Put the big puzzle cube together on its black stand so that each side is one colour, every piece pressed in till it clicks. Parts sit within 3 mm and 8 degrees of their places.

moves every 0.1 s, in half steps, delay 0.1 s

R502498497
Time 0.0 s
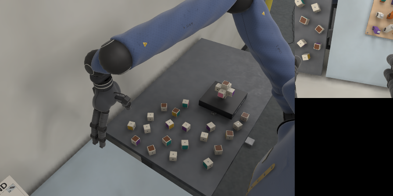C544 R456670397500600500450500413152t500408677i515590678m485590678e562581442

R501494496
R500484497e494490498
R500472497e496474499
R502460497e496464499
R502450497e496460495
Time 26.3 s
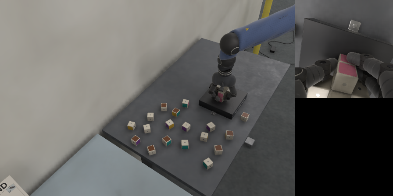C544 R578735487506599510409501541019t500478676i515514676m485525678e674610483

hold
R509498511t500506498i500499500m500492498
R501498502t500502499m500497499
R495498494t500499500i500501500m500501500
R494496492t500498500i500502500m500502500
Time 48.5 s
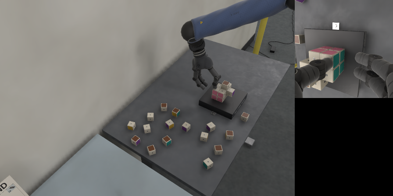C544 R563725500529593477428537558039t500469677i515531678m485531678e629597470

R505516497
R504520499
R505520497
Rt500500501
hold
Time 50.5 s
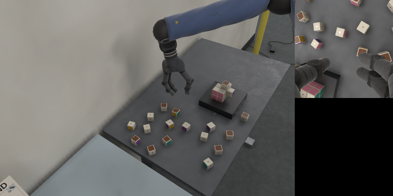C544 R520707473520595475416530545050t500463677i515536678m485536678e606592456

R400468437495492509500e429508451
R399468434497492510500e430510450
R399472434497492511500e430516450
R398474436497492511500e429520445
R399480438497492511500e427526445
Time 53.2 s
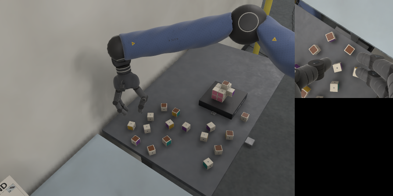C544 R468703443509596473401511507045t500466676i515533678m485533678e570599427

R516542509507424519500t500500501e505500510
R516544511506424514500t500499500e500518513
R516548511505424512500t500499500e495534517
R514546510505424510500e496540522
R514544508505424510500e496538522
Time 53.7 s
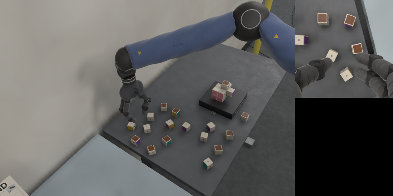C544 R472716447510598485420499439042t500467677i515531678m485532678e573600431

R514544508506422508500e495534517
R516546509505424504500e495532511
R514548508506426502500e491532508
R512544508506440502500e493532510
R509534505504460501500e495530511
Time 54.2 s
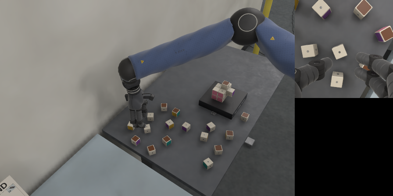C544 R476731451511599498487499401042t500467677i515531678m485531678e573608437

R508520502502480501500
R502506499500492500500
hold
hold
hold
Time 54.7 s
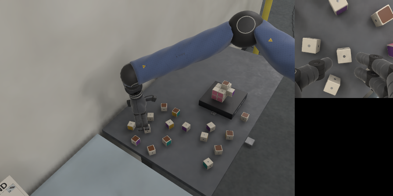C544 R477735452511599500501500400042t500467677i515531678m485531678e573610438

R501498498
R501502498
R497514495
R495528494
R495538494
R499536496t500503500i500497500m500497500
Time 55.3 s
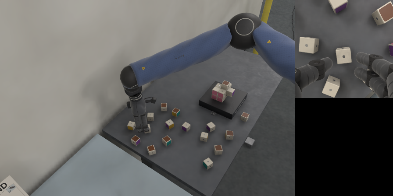C544 R477738451511599500501500400042t500467677i515531678m485531678e572612438

R501524498502500501500t500504499i500497499
R501514498t500503500i500497500
R501508498t500504500i500491500m500491500e496522505
Rm500496500
R501500498t500504500i500496500m500496500
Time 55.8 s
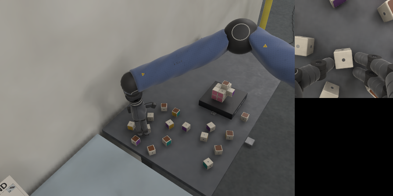C544 R477745451511599500501500400031t500472676i515525678m485525678e571618440

Rt500504500i500497500m500496500
Rt500504499i500497499m500497499
Rt500510496i500491497m500492497
Rt500517494i500485495m500488496
Rt500516493i500484494m500489496
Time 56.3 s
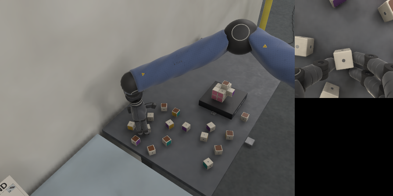C544 R477745451511599501501500400024t500475676i515523678m485520677e571618440

Rt500516495i500482494m500492498
Rt500515495i500480494
hold
R499496496t500513495i500479493
Rt500511496i500482494m500501500
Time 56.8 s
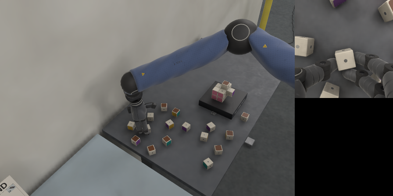C544 R477745451511599501501500400015t500479675i515525679m485509673e571618440

Rt500509497i500484495m500502501
Rt500508497i500485495m500503501
Rt500507497m500503501
R503492497t500507498i500484495m500503501
R507482496500498500500t500507498
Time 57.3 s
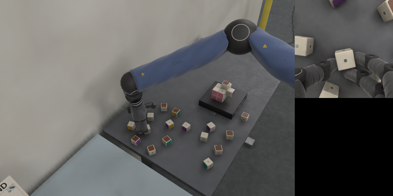C544 R477745451511599500501500400017t500478675i515524679m485511674e572617440

R526466491500488500500t500509497i500483494m500500501
R554452487499474502500
R583448487498460501500
R605454492498448501500
R613464499498442501500i500486496e591428538
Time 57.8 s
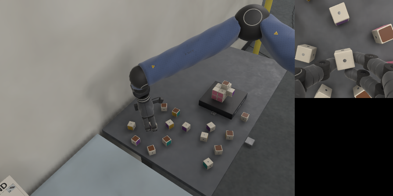C544 R488736449509600502519500402018t500477676i515524678m485512675e583606446

R618470504498442499500t500508498e593432532
R619476507498442499500i500487496m500501500e591440530
R619482509499440498500t500507498i500486496
R619484513499440498500t500507498i500487496m500502500
R619486515499442498500t500506498i500488496
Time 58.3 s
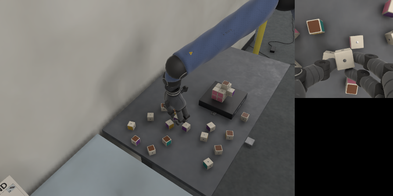C544 R519729451506600507568501427018t500477676i515524679m485512675e609586454

R618488517499444498500e593460516
R618490519501442496500i500487496m500501501
R615492520501442496500
R616494524501442496500e597474512
R617498529501442496500e598478508
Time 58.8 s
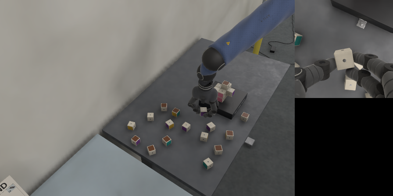C544 R555727457503599510598500479020t500477676i515523679m485514676e643573460

R614498530502442494500e600484509
R611502533504444495500
R607506541504444495500e611518525
R598512548504446495500e620548540
R589520558504448493500t500506498i500488496e617568548
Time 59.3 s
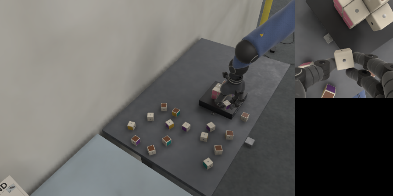C544 R585728468499599513594496533020t500477676i515523679m485514676e674575465

R570524559504454493500e599574545
R541520550504468495500e571570536
R519512533503484497500e542552525
R505504512502494499500
hold
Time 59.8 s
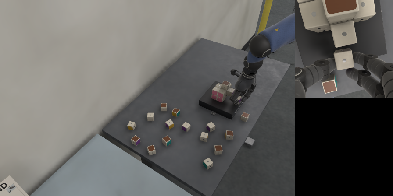C544 R599734481498599515580493560020t500476676i515523679m485514676e691589473

R499496498
R501496498
hold
R501498498
R499502502495498503500e520524510
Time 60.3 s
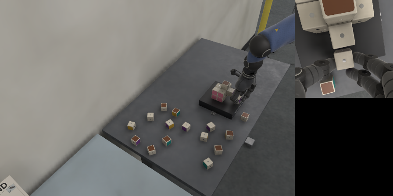C544 R599734481498599515579492560020t500476676i515523679m485514676e691589473

R500508506490498505500e541544516
R500508506493498504500e537544517
R494502505e516534515
R488498505e502528513
R483498507t500507498i500487496e498526512
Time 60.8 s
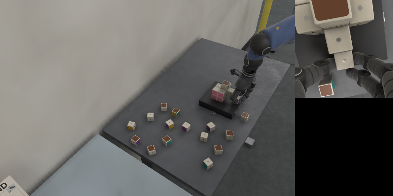C544 R599735483496599510579497562020t500476676i515523679m485514676e697596476

R479498513e497532516
R476498516e496540520
R476496518e496544520
R476496516e497544518
R479498513e495538515
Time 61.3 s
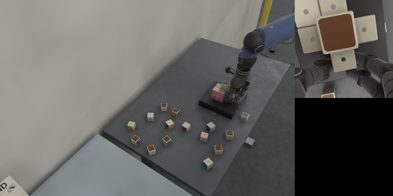C544 R592735488496599510579497562020t500476676i515523679m485514676e695607480

R482498511e494528513
R481496513
R484498510
Rt500508497i500490497
R487498509
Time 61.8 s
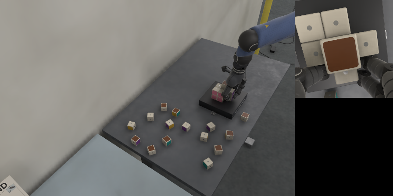C544 R590735489497599510579497561020t500476676i515523678m485515677e693610482

hold
Rt500509497i500489497m500498499
Rt500508497i500490497
R498496501t500503499i500496499m500499500
R506496495t500499500i500501500m500501500
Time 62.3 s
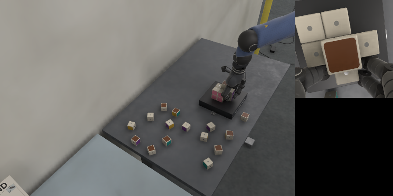C544 R590735489497599510579496561020t500477676i515523679m485516676e692610482

R509496492t500498500i500502500m500502500
R507494492t500497500i500503500m500504500
R510492488t500496500i500504500m500505501
R515490486500502500500t500494500i500505500m500510501
R520476475499512502500t500496500i500503499m500510501
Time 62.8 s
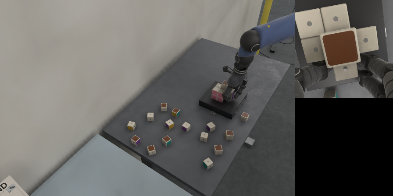C544 R591735488496599511579497562027t500473676i515527679m485519676e696610482

R521458465499526504500m500508501
R508446452496548505500t500498501i500502500m500506501e522484490
R488442442493568508500t500498500i500502500e501478490
R469454436491576508500e480480496
R458470437491576508500t500499500e462486501
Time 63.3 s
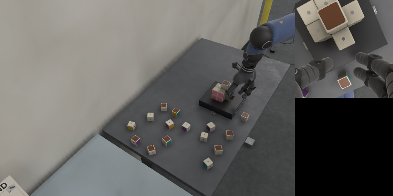C544 R594724478494599510595503531040t500468677i515531678m485530678e701606479

R453486436492576506500m500501500
R448494436492576506500
R445502440491576508500
R443508439491578508500e439506509
R443510441491576508500e436504506
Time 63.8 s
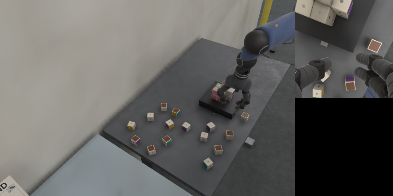C544 R581721461493600507591509459042t500467677i515531678m485531678e687604480

R443514441491576508500e435512508
R442518443491576508500e435516508
R443524445490578505500
R441524445490580505500
R440530444490578505500e429528506
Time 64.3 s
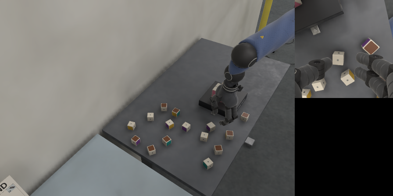C544 R565726446492600505539508408042t500467677i515531678m485531678e666605482

R441532447490574505500
R454528459492556506500
R469522470494534505500
R486510485498516501500
R495502494
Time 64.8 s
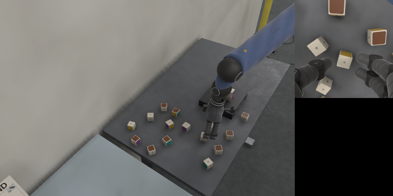C544 R552734434490599502482500402042t500467677i515531678m485531678e648612482

hold
hold
R501512498501500502500
R500528500
R500536500e496524507
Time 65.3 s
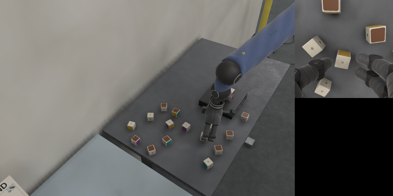C544 R551737433489599503480500402042t500467677i515531678m485531678e647614482

R499534498t500503500i500497500m500497500
R499524496t500505499i500496499m500496499
R501516498t500503500i500497500m500497500
R501506498t500505500i500495500m500495500
R501502498
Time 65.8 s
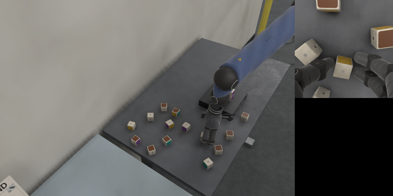C544 R551745434489599503480500402034t500471676i515528678m485528678e645619484

R499500498t500505500i500496500m500495500
Rt500505500i500495500m500495500
Rt500499500m500500501
Rt500506498i500496499m500495499
Rt500513495i500492497m500489496
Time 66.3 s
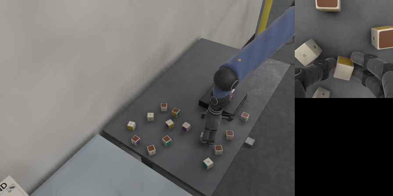C544 R551745434489599503480500402025t500475676i515521678m485525679e645619484

Rt500519492i500489495m500485494
R501496498t500516493m500484494
R506486495500498500500t500515495i500493498m500481494
R514472494500496500500m500479493
R535448496501486498500t500513496i500498500
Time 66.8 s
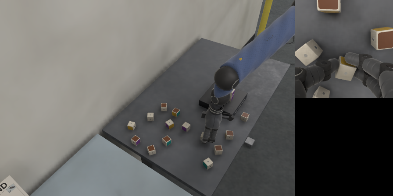C544 R552742434489599502481500402015t500481675i515509673m485526679e647618484

R558430501501476498500e576456498
R579426515501470498500t500510497i500502501m500482495e607458499
R591430531499464498500t500509497i500503501m500484495e626470498
R596442550499462496500t500507498i500504502m500485496e636488499
R594452564499462496500t500506498i500504502m500486496e635498495
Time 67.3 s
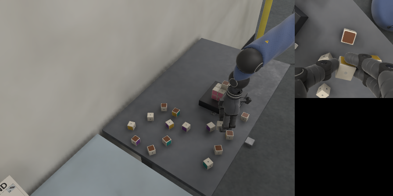C544 R571726439490599500507501400016t500480675i515511674m485526679e669609483

R589464573499462496500t500505498m500487496e632506492
R586470580499460498500t500505498i500503501e627512486
R582478587499460498500t500504499m500488497e613520484
R579484593499462498500m500487496e599524484
R571490599499462498500t500506498m500487496e579524486
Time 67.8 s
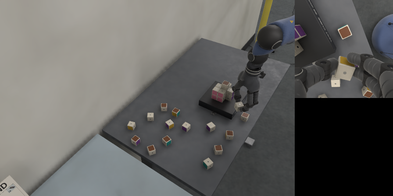C544 R595718461492600495543499410019t500478676i515515676m485525679e704611480

R563496604501462498500e562524489
R551508609501462498500t500508497e537522494
R535516613500460500500e519518499
R513526615500460500500e487512509
R492536610502462501500e455510518
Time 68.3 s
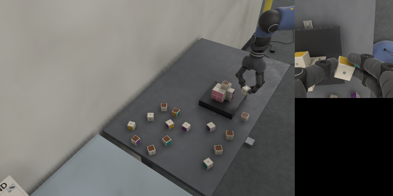C544 R608720490494599490572498431019t500478676i515515676m485525678e719616478

R463544595502464501500e428506524
R443546579502466501500e410506527
R444538554502476501500e420508522
R457526531502486501500e443508514
R478512512503492503500
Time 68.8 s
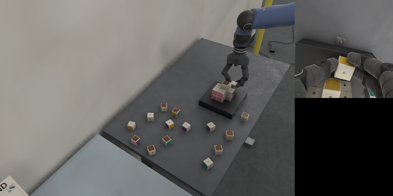C544 R597733512497599487589497455019t500478676i515515676m485525678e698617484

hold
R499496498502500501500
R499496498
R497500497502500501500
R495506494502498501500
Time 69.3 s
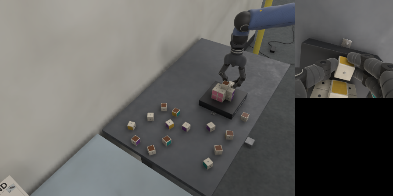C544 R596733513497599488590498456019t500478676i515515676m485525678e697617484

R492510493502496501500
R492508493502496501500
R492502491
R491498487
R489498482t500507498i500499500m500486496
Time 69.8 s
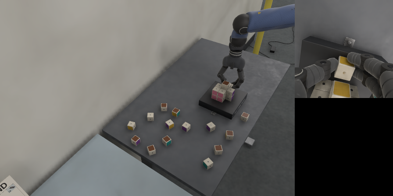C544 R594735512496599489591499459019t500478676i515515676m485525678e696618484

R484498476
R481498473
R481498473m500488496
R482498476t500507498
R484498476t500506498i500501500
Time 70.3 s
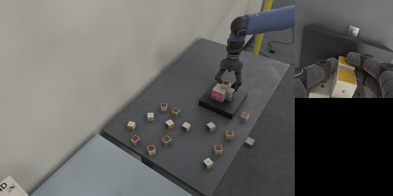C544 R589735506496599489591499459019t500478676i515514676m485525678e693618485

R484498478
R485498481e489498501
R487496481t500508497m500489497
Rt500509497i500498500m500488497
R488496484t500510497m500487497
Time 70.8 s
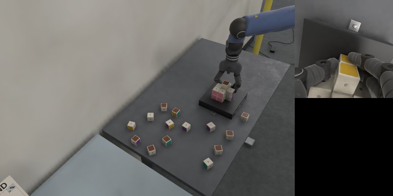C544 R588735504497599490591499459019t500479676i515516676m485526678e691617485

Rt500510496i500497499
hold
R490498484t500507497i500497499m500490497
R498496493t500502499i500499500m500496499
R504494501t500499500i500501500m500501500
R505496504t500498500i500502500m500502500
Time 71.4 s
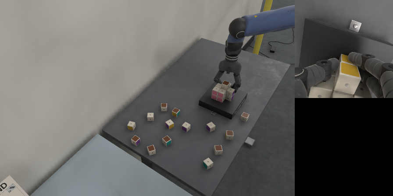C544 R588735504497599490591498459020t500480676i515517676m485527679e691617485

R505496504t500497500i500504500m500503500
R508494507t500496500i500505500m500503500
R511490512t500492500i500510501m500505499
R516472515500508500500m500501499
R520448517501516496500t500494500i500507501m500499499
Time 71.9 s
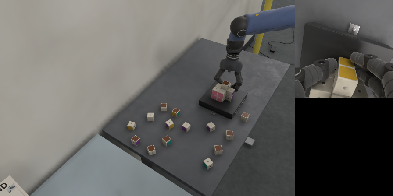C544 R589734506496599489591499459030t500474676i515522676m485532679e693618484

R511418505502530492500t500494501i500507501m500501500e505468489
R495398488505542491500m500501500e494454486
R472396467505550489500e471450487
R452406450505552489500t500499500e450448487
R432426436505552489500e423422477
